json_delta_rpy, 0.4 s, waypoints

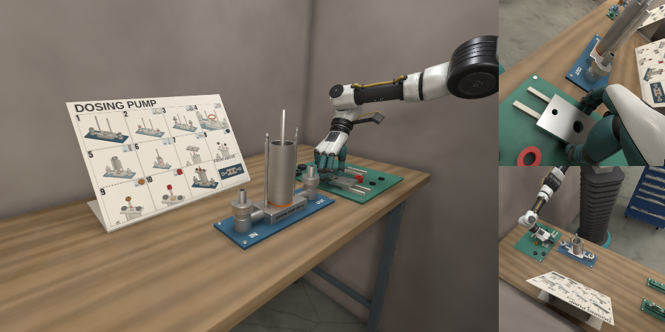R 373 -558 848, -8 7 -99, 67 74 0, 54, tips 15 11 125, 24 80 126, 6 81 125, -10 40 66, -21 39 59. Base. Camera 542 182 1133, 11 -94 -33, -99 -12 -1

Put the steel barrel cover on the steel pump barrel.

{"arm": {"position": {"x": 0.0, "y": 0.0, "z": 8.0}, "rotation": {"roll": 0.1, "pitch": -0.3, "yaw": 0.5}, "grip": 0.39, "thumb": {"thumb_x": 2.9, "thumb_y": 35.6, "thumb_z": -8.6}, "index": {"index_x": -1.8, "index_y": -17.4, "index_z": -3.2}, "middle": {"middle_x": -0.9, "middle_y": -15.8, "middle_z": -4.4}, "ring": {"ring_x": 0.0, "ring_y": 0.0, "ring_z": -3.8}, "little": {"little_x": 1.0, "little_y": 0.5, "little_z": -3.8}}}
